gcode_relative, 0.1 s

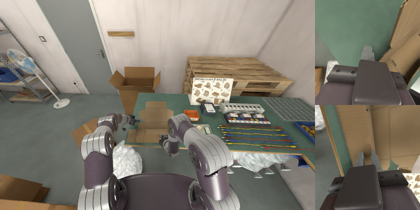R 456 -30 48, 74 30 -60, 63 2 78, 23. L 628 184 37, 43 -56 -71, -71 -69 12, 0. Base. Camera 23 2 844, 71 0 -70, 0 -100 0

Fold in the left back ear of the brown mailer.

T1 G91 G1 X0.0 Y0.0 Z0.0 A0.0 B0.0 C0.0 S23.6
T2 G91 G1 X-14.7 Y-0.3 Z-0.4 A0.0 B1.2 C1.1 S0.0
